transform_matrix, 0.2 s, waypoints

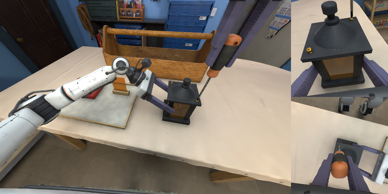R 397 -167 302, 0 0 -100, 4 100 0, 33. L 452 -93 83, -11 -82 -57, -99 14 0, 102. Base. Camera 151 5 416, 69 4 -72, 6 -100 0
right matrix: -0.999 0.041 -0.005 0.397 0.041 0.999 -0.002 -0.167 0.004 -0.002 -1.000 0.302; gripper: 0.033
left matrix: -0.076 -0.991 -0.112 0.452 -0.561 0.135 -0.817 -0.093 0.824 0.001 -0.566 0.083; gripper: 0.102
base: 0.000 0.000 0.000

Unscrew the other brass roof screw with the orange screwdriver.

right matrix: -0.863 0.505 -0.005 0.396 0.505 0.863 0.000 -0.167 0.004 -0.002 -1.000 0.303; gripper: 0.000
left matrix: -0.077 -0.991 -0.110 0.451 -0.564 0.134 -0.815 -0.093 0.822 -0.001 -0.569 0.085; gripper: 0.088
